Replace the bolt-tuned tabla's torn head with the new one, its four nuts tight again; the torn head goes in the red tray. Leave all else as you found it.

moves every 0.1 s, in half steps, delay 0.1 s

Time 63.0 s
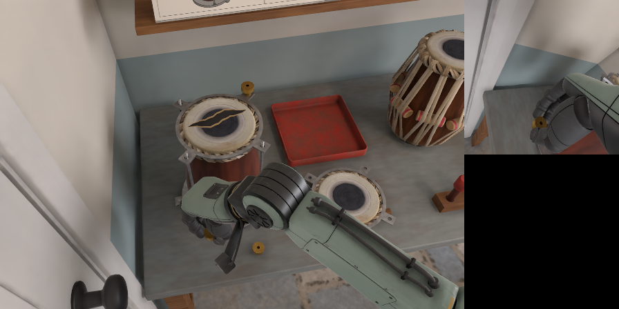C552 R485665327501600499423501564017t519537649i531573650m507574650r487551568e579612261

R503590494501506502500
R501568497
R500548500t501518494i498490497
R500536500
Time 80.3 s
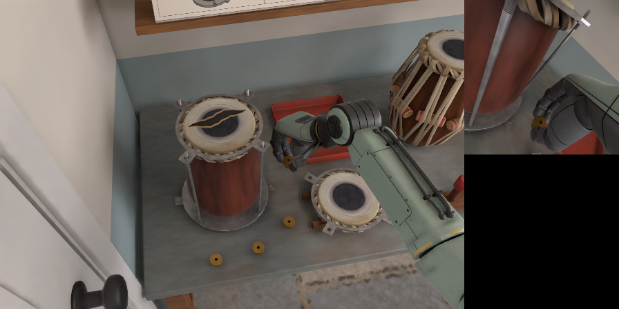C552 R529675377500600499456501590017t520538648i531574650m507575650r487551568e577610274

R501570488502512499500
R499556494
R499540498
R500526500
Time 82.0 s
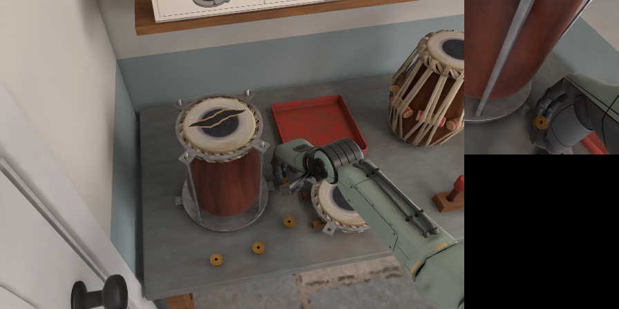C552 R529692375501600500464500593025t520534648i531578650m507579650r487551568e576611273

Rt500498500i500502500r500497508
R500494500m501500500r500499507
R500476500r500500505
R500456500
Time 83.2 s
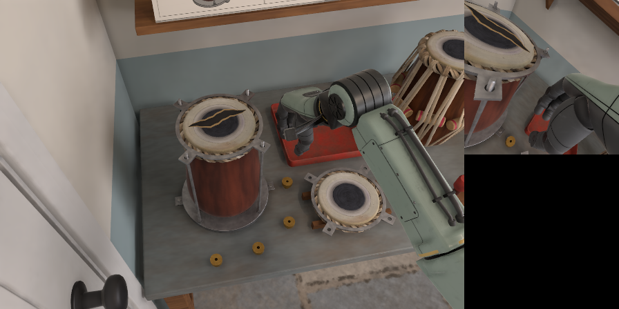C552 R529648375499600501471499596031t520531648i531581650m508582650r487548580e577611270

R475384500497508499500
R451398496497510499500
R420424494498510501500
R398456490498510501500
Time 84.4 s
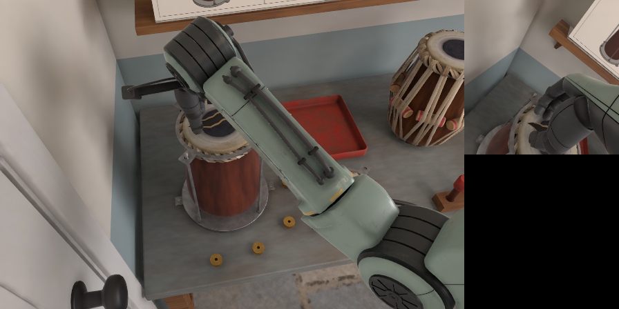C552 R478626370499600500488500599031t520531648i531581650m508582650r487548580e548601288

hold
hold
hold
hold
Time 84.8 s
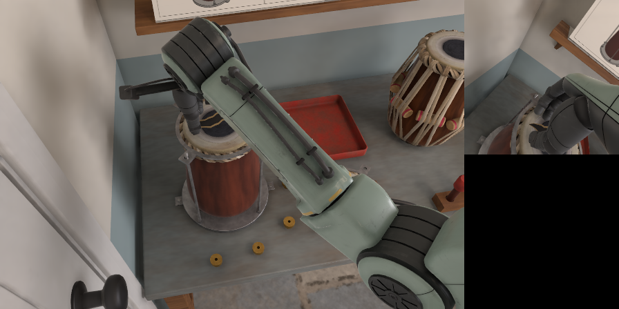C552 R478626370498600500488500599031t520531648i531581650m508582650r487548580e548601289

Rt500496501i500507501m500501500
Rt499475502i500529498m500517500r499501510
Rt497451495i498553489m499544494r497518538
Rt499439483i497558480m498559485r496566553
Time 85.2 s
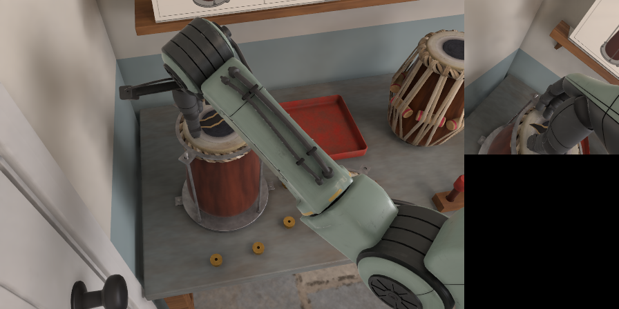C552 R478626370498600500488500599060t519517651i531600650m509592650r486548586e548601288

Rt499451477i496545478m497555477r496597533
Rt501472481r499579507
Rt502489489r502545488
Ri500502498r502518490
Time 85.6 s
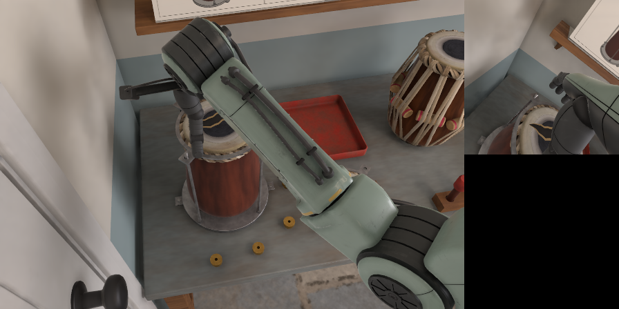C552 R478626370498600500488500599115t518458628i527654627m506654628r482643630e548601289

Rt501499498r501510494
R500510500
R500524500
R500534500
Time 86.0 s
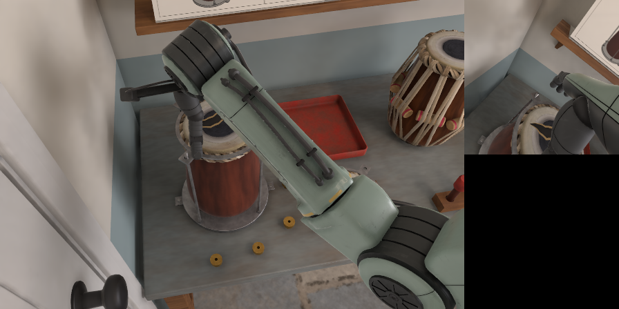C552 R478628370498600500488500599115t519457626i527655626m506656627r484656622e548601288

R502536499
R503534501
R503528501
R500516500
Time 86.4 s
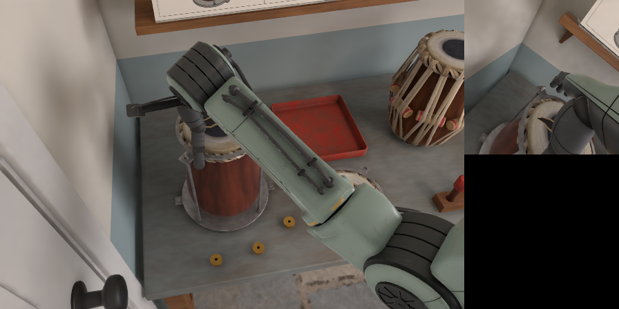C552 R479635370498600500488500599115t519457626i527655626m506656627r484656622e550602287

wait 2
Rt500501501i500499501m500499501r500499501
Rt500505503i500496504m500496504r500496504
Rt500507508i500492508m500492508r500492507
Rt500510509i500490509m500490509r500490509
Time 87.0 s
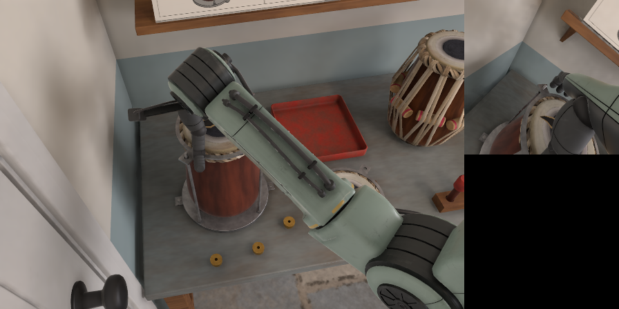C552 R478637370498600500488500599115t519458627i527654627m506655628r484655624e550603287

Rt500511509i500489509m500489509r500489510
Rt500512508i500489509m500489509r500489509
Rt501505505i500489508m500489508r500501499
Rt500498498i500493505m500495503r500496501
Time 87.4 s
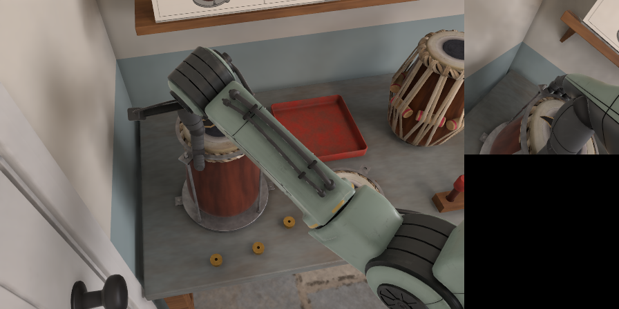C552 R478636370498600500488500599115t519466635i527643637m506643638r484646633e550602287

Rt500515506i500491502m500495499r500493503
Rt501536512i499482503m500490500r500493503
Rt502550515i499476504m500486501r500492503
Rt501545512m500485502r500490504
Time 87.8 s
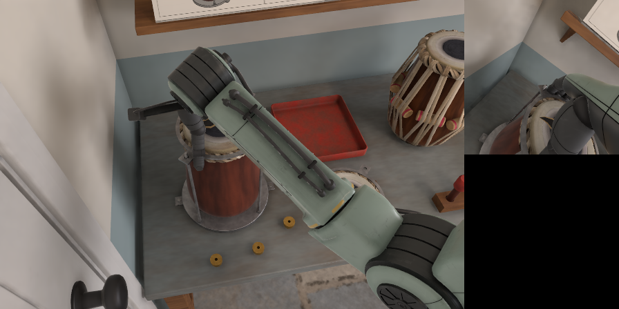C552 R478636370498600500488500599115t521473640i526630644m506639641r484644634e550603286

Rt501548508i501477505m499479504
Rt501546507r500489504
R499500503
R499496503t500543506m499478504r500488505
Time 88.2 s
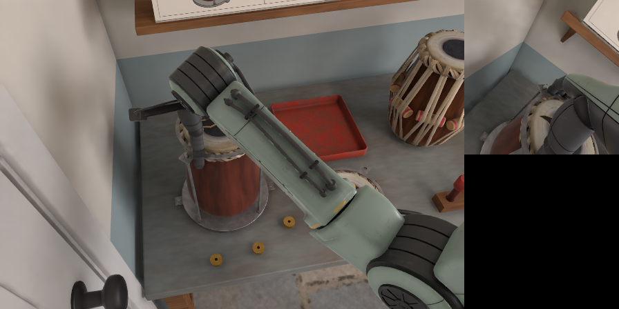C552 R479636370498600500487500599115t521481643i526628644m506639641r484644634e550603286

R499494503i501477505
R499490503498502496500
R498488501t499543507i502478505r500488505
R498484501500502496500
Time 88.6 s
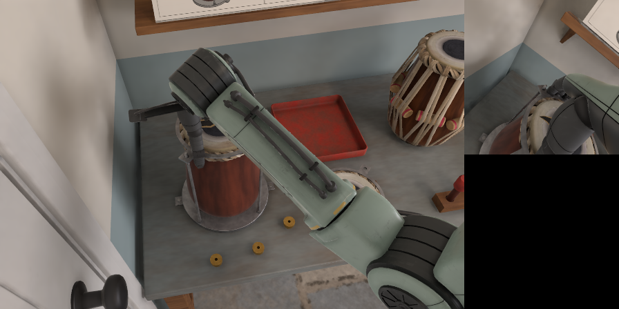C552 R479636370499600500487499599115t520480643i526626645m506637642r484642635e550603286

R498482501499502494500
R498480501499504494500t499543507r500487505
R497478499499504494500
R497476499499502494500t503549507i500477504m499482503r500492503
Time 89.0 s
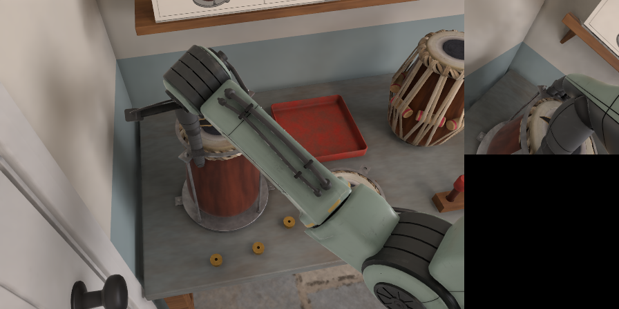C552 R479635370502600501487499599115t520479643i526626645m506637643r484642636e549602287

R499476498499502494500
R499474498
R498472501
R498472501
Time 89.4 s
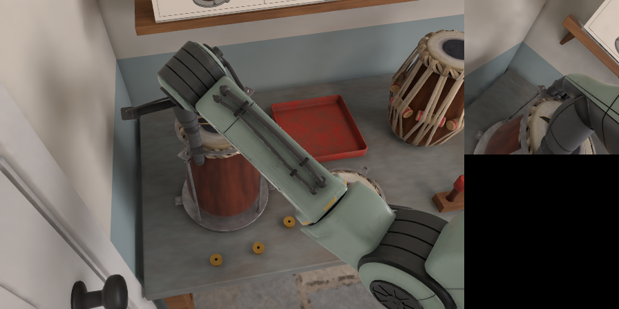C552 R479634370504600501486500599115t521480643i526626645m506637643r484642636e548602287

R498472501
R498470501
R503476496
R503484496498502496500
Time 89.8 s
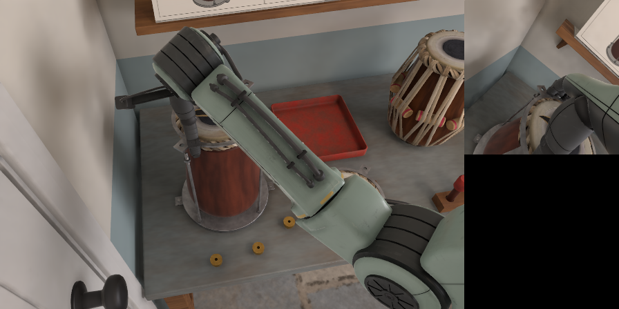C552 R478628371504600501487499599115t523482644i525626645m506636643r484641636e546600289

R500482500
R500486500t497546506i501476504
hold
R502498499
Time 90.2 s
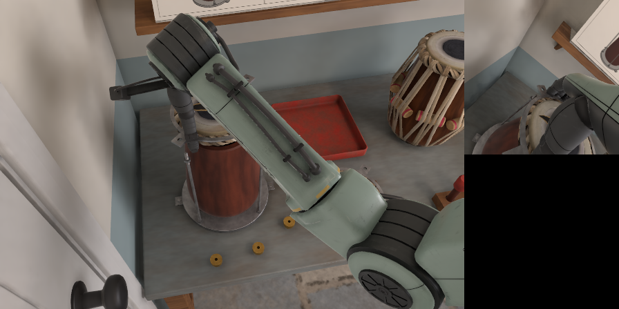C552 R478625370505600500488500599115t524482644i525626645m506636643r484641636e545600290

Rt496546505m500482502r501492503
hold
R511496503
R527490508
R549486515t495545506r501492503
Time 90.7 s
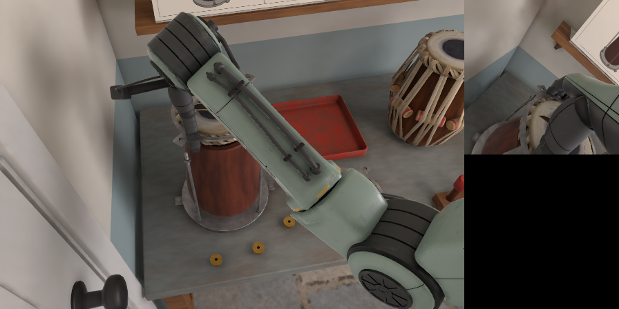C552 R479625371505600500488500599115t523483644i526626645m506636643r484641636e545600290

R567482524
R583480529500498500500
R594476534
R602486539
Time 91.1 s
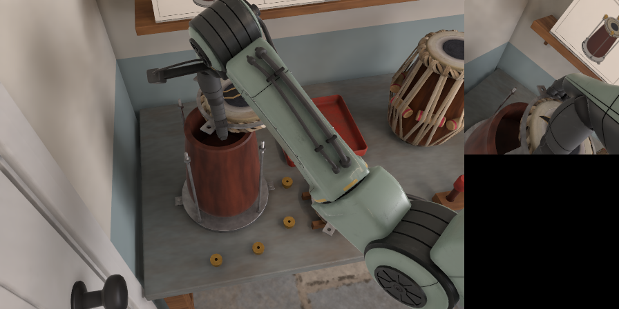C552 R493621376505600500487500599115t521482644i526626645m506636643r484641636e552602290

R600504545500500500500
R591528549
R580550553502500499500
R565568552503500501500
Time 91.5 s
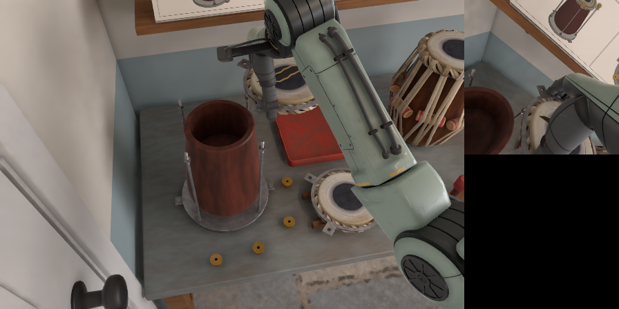C552 R515622386504600500487500599115t521482644i526626645m506636643r484641636e562604291

R553582549
R543590548502500499500
R536592547
R534594548503498501500
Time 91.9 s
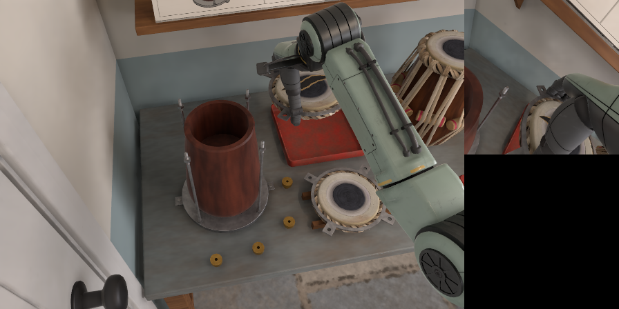C552 R527640397503600500486500599115t521482644i526626645m506636643r484641636e568605292

R532594549
R533592546
R532592544
R528584542503500501500m501482503r501492503
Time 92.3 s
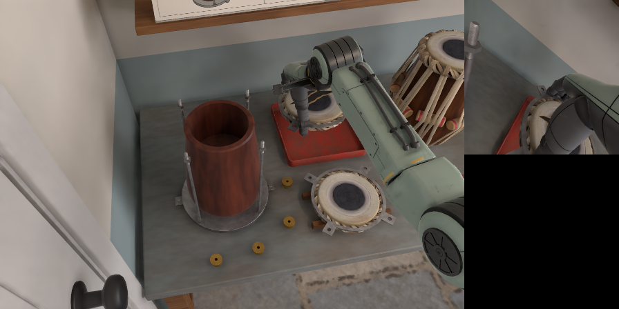C552 R535661408502600500485501599115t521482644i526626645m506636643r484641636e570604297

R526576536
R522566534504500500500
R518554527504500500500
R512536519
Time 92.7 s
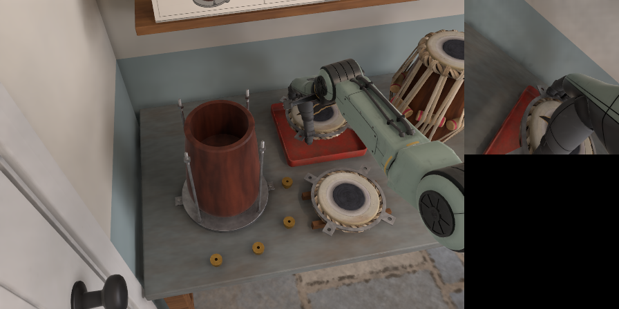C552 R541679416502600500485500599115t521482644i526626645m507636643r485641636e570599306

R503516510
hold
hold
R499496498
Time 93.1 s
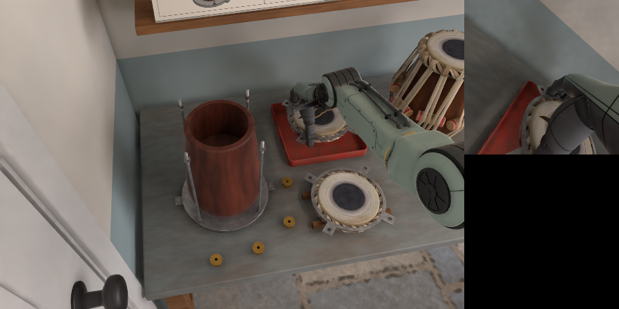C552 R543685419501600501485499599115t521482644i526626646m507636643r485641636e570597311

hold
hold
R500514500
R500530500
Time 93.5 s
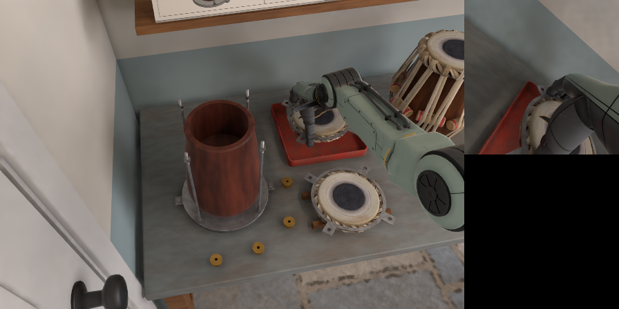C552 R543684419501600501485499599115t521482644i526626646m507636643r485641636e570597310

R500534500500500500500
R500530500
R500524500
R501516497t497545506i500476504
